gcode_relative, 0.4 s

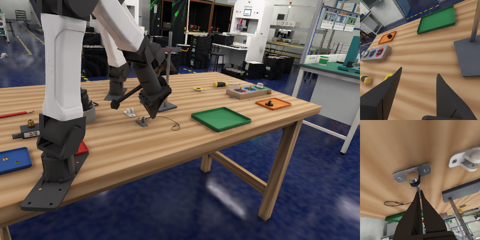R 244 23 23, 38 36 -85, -54 83 11, 5. L 297 339 100, 77 -39 -51, -64 -51 -57, 75. Camera 284 -741 353, 7 91 -41, 100 -4 9

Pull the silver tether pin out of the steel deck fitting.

T1 G91 G1 X11.7 Y8.0 Z0.9 A-0.3 B0.8 C-0.6 S0.0
T2 G91 G1 X0.0 Y0.1 Z0.0
